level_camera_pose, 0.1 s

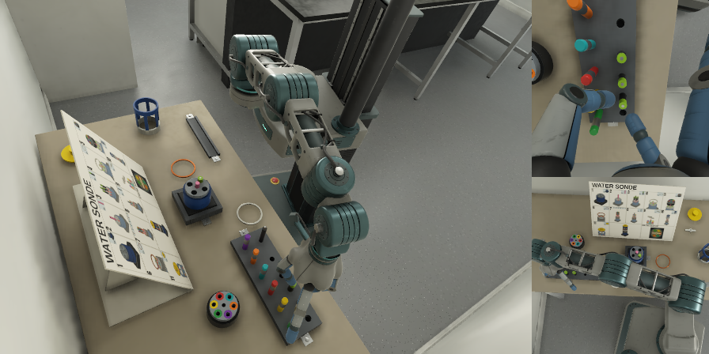R 202 715 301, 0 100 1, 96 0 -28, 26, tips 0 -23 157, 124 0 138, 0 23 157, -124 0 139. Camera 819, 13 76 64, 99 -16 0
R551679325500600501596500472026t500500500i500500500m500500500r500500500

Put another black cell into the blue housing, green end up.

R553686322500600500596500471026m500501500
